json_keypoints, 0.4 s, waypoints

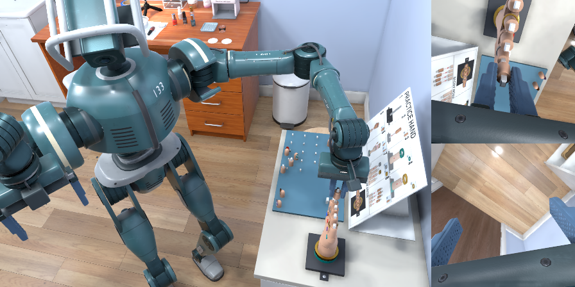R 306 -282 490, 0 0 -100, 0 100 0, 110. L 517 312 265, 0 0 -100, -78 -63 0, 16. Base. Camera 837 -217 1036, -61 36 -70, 59 80 -10
{"right": {"points": [306.1, -282.3, 610.0, 306.1, -347.2, 489.9, 306.3, -217.2, 490.0]}, "left": {"points": [517.0, 311.9, 384.9, 503.4, 300.1, 264.9, 531.6, 323.0, 265.0]}, "base": [0.0, 0.0, 0.000]}

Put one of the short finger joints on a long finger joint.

{"right": {"points": [306.2, -282.1, 610.0, 306.2, -347.1, 490.0, 306.4, -217.1, 490.0]}, "left": {"points": [516.8, 313.0, 363.0, 504.8, 302.7, 243.1, 528.5, 321.7, 242.9]}}
